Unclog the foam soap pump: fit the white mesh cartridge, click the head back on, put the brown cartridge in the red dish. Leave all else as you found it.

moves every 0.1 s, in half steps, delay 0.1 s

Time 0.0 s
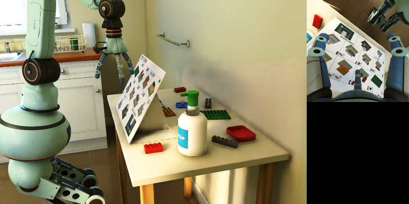C519 R458570517499600500466499594142t500418647i571541647m429541647e387477556

hold
B500499500
B500496500
B500492500
B500487500
B500483500
B500480500
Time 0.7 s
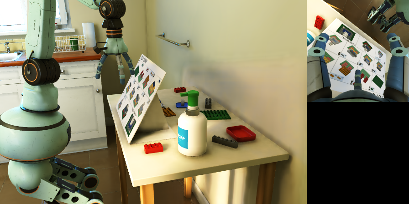C519 R460570513499600500466499594142t500418647i571541647m429541647e389477551

B500477500
B500473500
B500471500
B500468500
B500466500
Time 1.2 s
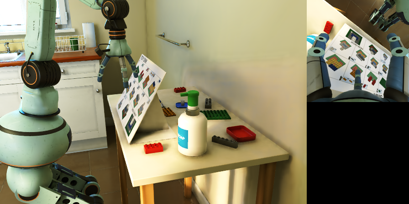C519 R465570500499600500466499594142t500418647i571541647m429541647e394477537

B500463500
B500463501
B500462501
B500461500
B500461500
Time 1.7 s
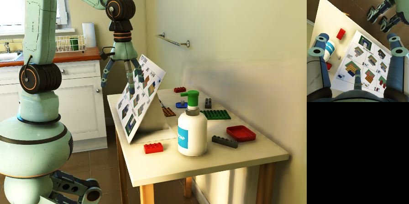C519 R471570481499600500466499594142t500418647i571541647m429541647e401477518

B500462500
B500464500
B500466500
B500467500
B500469500
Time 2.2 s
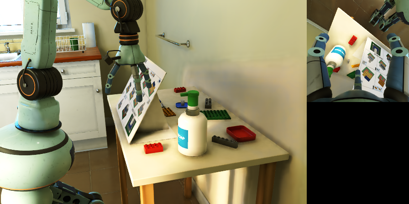C519 R478570462499600501466499594142t500418647i571541647m429541647e407477499

B500471500
B500474500
B500478500
B500482500
B500485500
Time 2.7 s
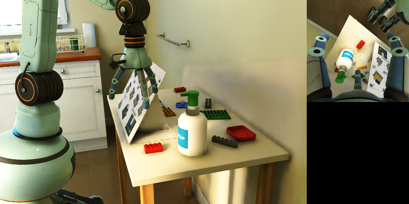C519 R483570449499600501466499594142t500418647i571541647m429541647e412477487

B500489500
B500494500
hold
hold
hold
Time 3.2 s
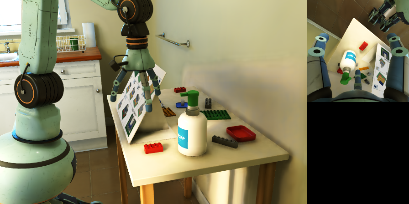C519 R484570445499600501466499594142t500418647i571541647m429541647e413477484

hold
hold
R510494507500508500500t500512500i490494500m510494500
R524486515500516500500
R539484521500524500500t500510499i491495499m509495499
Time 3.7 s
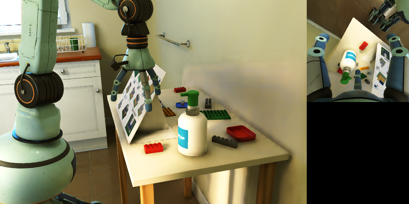C519 R486569446499600500470499595133t500425647i565537647m435537647e414477483

R549484528500530500500t500507499i491495499m509495499
R558482532500534500500t500506500i490495500m510495500
R560484533501534498500t500505500i490494500m510494500
R558486532501534498500t500506500i489494500m511494500
R558486532501536498500t500507500i490494500m510494500
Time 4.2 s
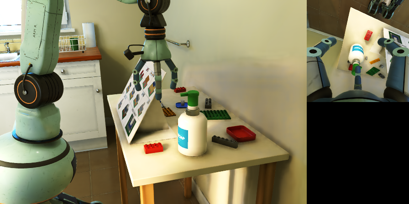C519 R500565454499600500499500600103t500437647i550529647m450529647e422479481

R558490532501534498500t500508500i490494500m510494500
R558492532501534498500t500509500i490494500m510494500
R559492534501536498500t500509500i490494500m510494500
R559494534503534499500t500509500i490494500m510494500
R558500532503534499500t500511500i496497500m504497500
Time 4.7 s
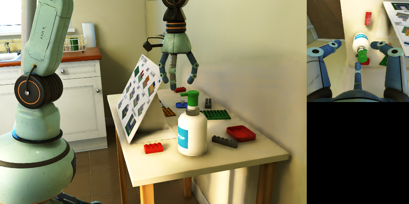C519 R516562463500600500531501595071t500450647i535520647m465520647e433483480

R555508528501532498500t500512500i496498500m504498500
R541514522501526498500t500508500i499500500m501500500
R525518513501518498500t500505499i489494497m511494497
R510512507500510500500t500504500i499499500m501499500
Rt500507499i493496498m507496498
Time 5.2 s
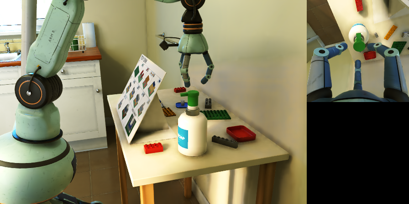C519 R527565469500600500553500585048t500463646i526515646m474515646e442487480

Rt500502500i504502501m496502501
hold
R500502500
R500514500501494498500
R501528503501488498500
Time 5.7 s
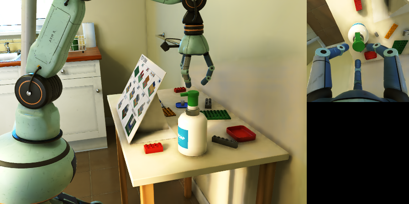C519 R527566469500600500553500585051t500466646i529517646m471517646e442487480

R501546503500486500500
R502558501500488500500t500504500i496498500m504498500
R500554500
R500540500i496498500m504498500
R500522500t500504500i496498500m504498500
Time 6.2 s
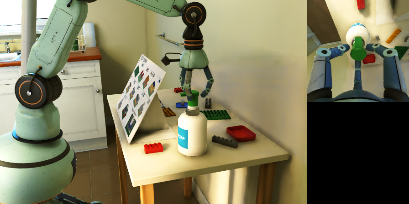C519 R527578470500600500545500589044t500470646i526515646m474515646e445489479

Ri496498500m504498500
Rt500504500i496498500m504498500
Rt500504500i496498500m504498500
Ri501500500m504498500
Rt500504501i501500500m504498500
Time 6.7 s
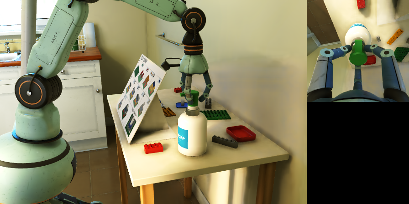C519 R527580470500600500545499589033t500475646i522513647m479512646e445489479

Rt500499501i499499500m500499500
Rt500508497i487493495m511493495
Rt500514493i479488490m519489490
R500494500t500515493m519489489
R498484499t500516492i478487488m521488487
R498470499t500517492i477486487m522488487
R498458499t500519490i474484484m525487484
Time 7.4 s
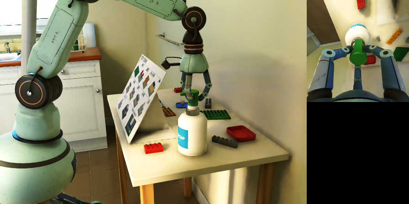C519 R527577470500600500545499589028t500478646i521512646m482510646e444488479

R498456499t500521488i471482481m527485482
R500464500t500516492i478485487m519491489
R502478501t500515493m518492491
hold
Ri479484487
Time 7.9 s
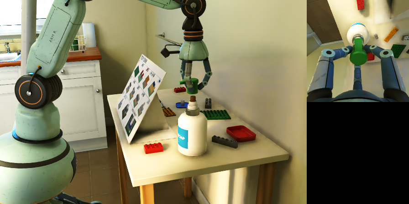C519 R527570470501600500545499589028t500478645i521513646m483509645e442487480

R500500500
R498498499
R492484494
R480476487
R459498474
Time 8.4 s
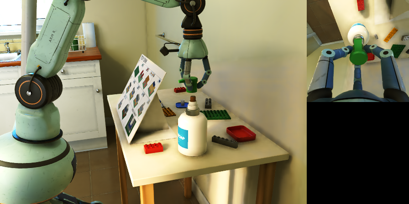C519 R525567468501600500545499589028t500478645i521513646m483509645e440486479

R441532461i479484487m519493490
R435556454t500517492i478483486m520492489
R436572457t500519490i475481483m523490487
R441584461t500522489i471480481m525488485
R446590464t500523488i470479479m526488484
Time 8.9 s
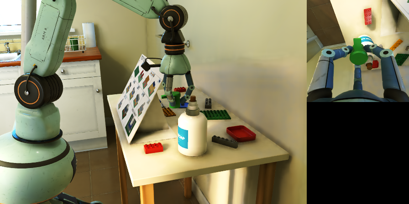C519 R508582457501600501545499589027t500478645i522512646m484509645e432482478

R453594467
R456600470m525488484
R465602476
R475602483
R487596490
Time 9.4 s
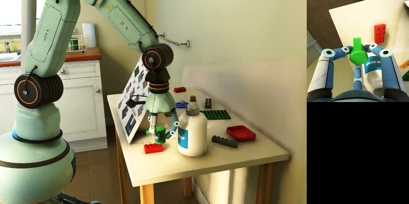C519 R498609450500600501545499589027t500478645i522512646m484509645e440486474

R494584498
R498560499
R498534499t500518492i476484486m519491490
R500516500t500506497i491494496m507497497
Rt500499500i501500500m499500500
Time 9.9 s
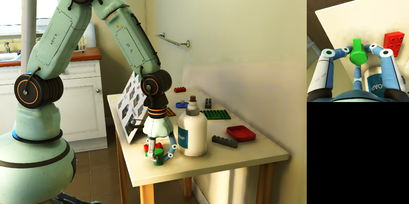C519 R497623449500600501545499589028t500478645i522512646m484509645e449491471

Rt500497500i503501500m498501500
Rt500496500i504502500m496502500
Rt500492501i505504500m490506501
Rt500493501
Rt500496501i502502500
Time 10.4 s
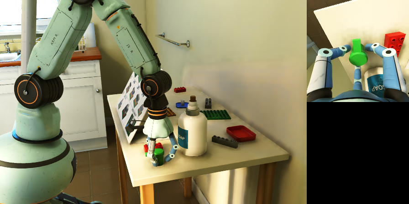C519 R497624449500600500545499589045t500469646i528516646m475514646e449492471

hold
Ri499500500
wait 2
R500478500
R500450500
R499422502
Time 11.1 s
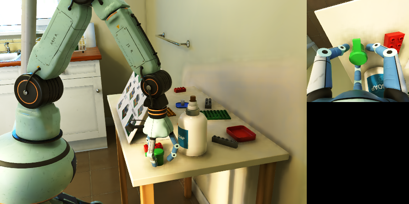C519 R497621449501600500545499589048t500468647i528516646m472516646e446489472

R501404503t500505500i496498500m504498500
R507396505
R514396508499500502500t500505500i496498500
R521398516t500505500i496497500m504498500
R530402522i496497500
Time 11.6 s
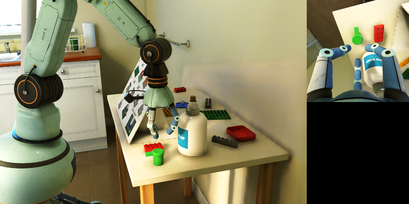C519 R499594451501600500545500589038t500474647i524514646m476514646e431482478

R540408528m503498500
R550414535t500504499i495497499m504498499
R561428541t500501500i499500500m502499500
R571442548
R578470551
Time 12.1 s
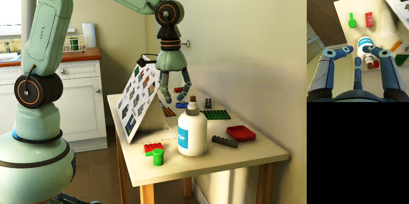C519 R512571460500600499545500589028t500478646i519511646m480511646e433483479

R576496550t500499500
R559518539
R532532521
R512524507
R501508503
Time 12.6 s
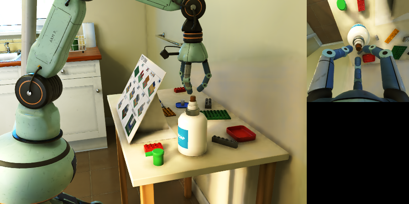C519 R527573470500600500545501589029t500477647i519512646m480511646e443488480

hold
hold
R500514500
R500526500t500505500i496498500m503498500
R500528500
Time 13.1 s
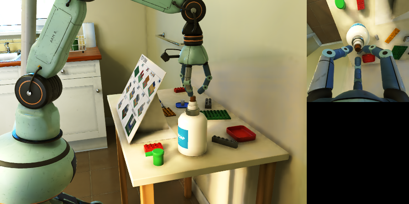C519 R527575470500600500545500589029t500477647i519512646m480511646e444488480

R500522500t500505500i496497500m503498500
R500512500t500505500i496497500m504498500
Rt500505500i496497500
Rt500505500i496498500m504498500
Rt500501500i499500500m504498500
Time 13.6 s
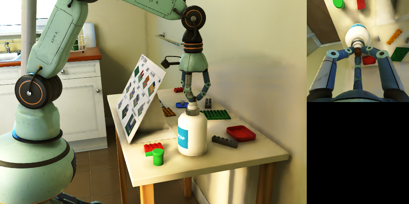C519 R527579470500600500545500589015t500485647i514508647m485508647e444488480

Rt500503498i496498498m503498498
Rt500508496i490494494m509495495
Rt500510495i488493493m511494494
hold
R500496500
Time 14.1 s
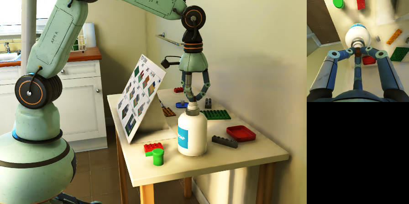C519 R527579470500600500545500589013t500487646i513507646m487508646e444488480

R500476500t500508496
R501456503
R512456518
R524472536
R540502559
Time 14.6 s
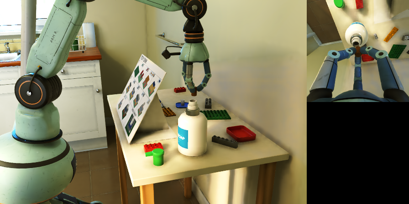C519 R529570474500600500545500589013t500487646i513507646m487508646e444488481

R551532572
R554554578t500509496i488493494m511493494
R551562574t500510495i486492492m512492492
R549570569t500511494i485491491m514492491
R545580567t500512494i484491491m515492491
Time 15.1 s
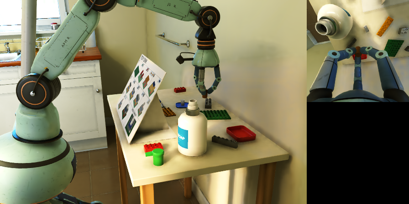C519 R543584493499600499545501589012t500487646i513507646m487507645e459499487

R541584561
R538590553
R531598544
R524598534
R515592522
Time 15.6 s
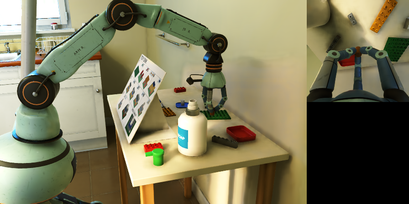C519 R552609507499600499545501589012t500487646i513507646m487508645e472515493

R507582509
R503560503
R502534501t500509496i488493493m511494494
R500514500t500503499i496498498m504498498
Rt500499500i501501500m499501500
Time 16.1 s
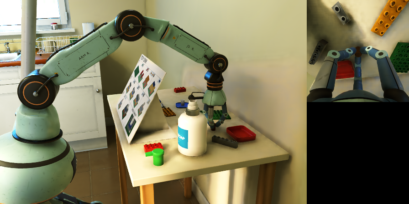C519 R553622508500600500545500589013t500487646i513507646m487508646e476521494

Rt500497500i503502500m497502500
Rt500495500i504502500m496502500
Rt500491500i506504500m493504500
Rt500493500i505503500m496502501
Rt500496500
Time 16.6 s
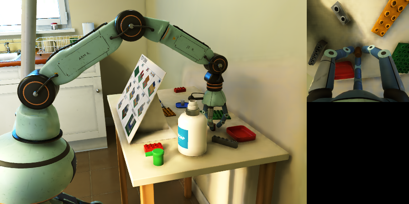C519 R553622508500600500545500589028t500478646i519511646m480512646e476521494

hold
hold
R500478500
R498454504
R492442523
R485446550
